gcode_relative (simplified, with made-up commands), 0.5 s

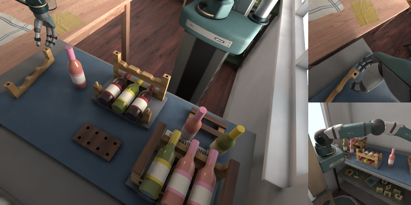R 559 -493 910, 56 23 -80, -74 -31 -60, 43, tips 15 17 125, 24 76 125, 7 76 125. Base. Camera 815 226 1427, -53 -27 -81, -61 78 13

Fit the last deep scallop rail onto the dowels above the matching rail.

G91 G1 X0.0 Y0.9 Z-36.9 A0.0 B0.0 C0.0 S43.4
